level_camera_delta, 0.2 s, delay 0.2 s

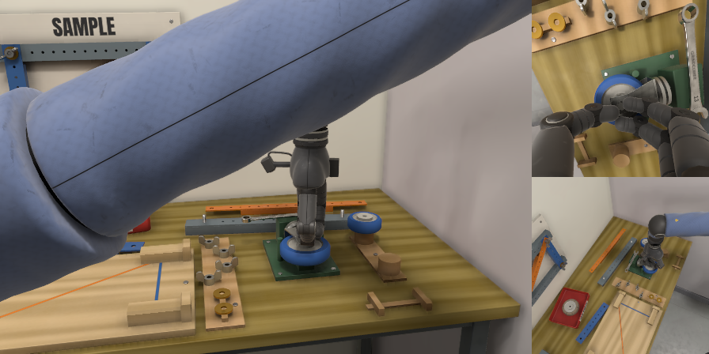R 73 366 780, 0 100 -1, 16 1 99, 0, tips 0 -13 159, 15 13 161, -15 3 157. Base. Camera 434, -1 30 95, 100 2 0

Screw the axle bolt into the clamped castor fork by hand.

R499501498500552499501t500508495i500490495m500500500 B500500500
